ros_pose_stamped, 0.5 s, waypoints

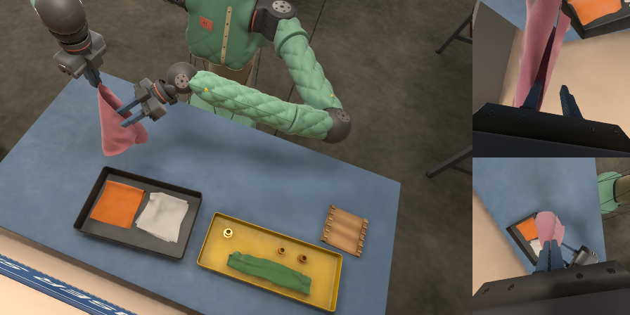R 765 -103 452, 0 0 -100, -99 13 0, 2. L 784 -39 348, 65 -63 -43, 70 72 0, 36. Base. Camera 1150 373 1089, -45 -8 -89, -35 93 9
right_pose: {position: {x: 0.7651, y: -0.1028, z: 0.4518}, orientation: {x: -0.661, y: 0.751, z: -0.001, w: 0.000}}
right_gripper: {position: 0.0019}
left_pose: {position: {x: 0.7835, y: -0.0390, z: 0.3478}, orientation: {x: 0.317, y: 0.782, z: -0.201, w: 0.497}}
left_gripper: {position: 0.0361}
base: {forward: 0.0000, left: 0.0000, turn_left: 0.000}

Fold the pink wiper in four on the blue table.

right_pose: {position: {x: 0.7650, y: -0.1028, z: 0.4520}, orientation: {x: -0.661, y: 0.751, z: -0.001, w: 0.001}}
right_gripper: {position: 0.0000}
left_pose: {position: {x: 0.7912, y: -0.0464, z: 0.3419}, orientation: {x: 0.317, y: 0.782, z: -0.201, w: 0.497}}
